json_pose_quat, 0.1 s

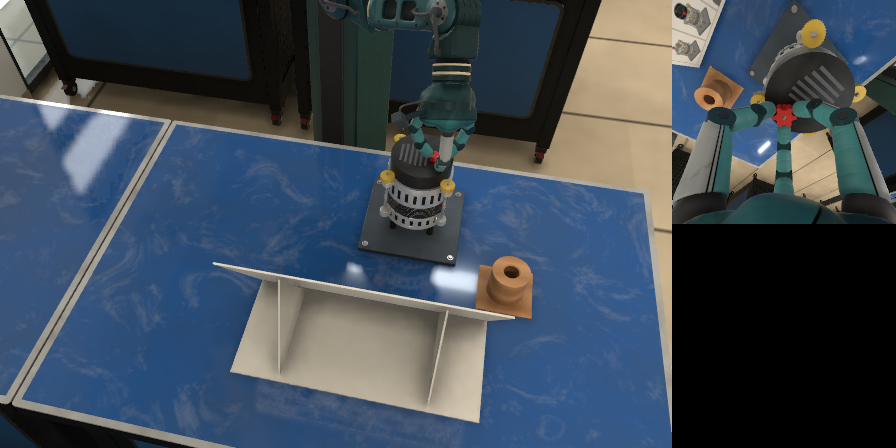R 55 556 211, -1 0 -100, -58 -82 0, 24, tips 0 -20 151, 18 10 151, -17 10 151. Base. Camera 614 1115 981, -33 -53 -78, -84 54 -1
{"arm": {"position": [0.055, 0.556, 0.211], "rotation": [0.001, 0.953, -0.303, -0.003], "gripper": 0.024, "thumb": [0.000, -0.020, 0.151], "index": [0.018, 0.010, 0.151], "middle": [-0.017, 0.010, 0.151]}, "base": [0.000, 0.000, 0.000]}

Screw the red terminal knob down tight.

{"arm": {"position": [0.055, 0.558, 0.212], "rotation": [0.000, 0.849, -0.528, -0.003], "gripper": 0.009, "thumb": [0.000, -0.016, 0.149], "index": [0.011, 0.006, 0.147], "middle": [-0.009, 0.005, 0.147]}}
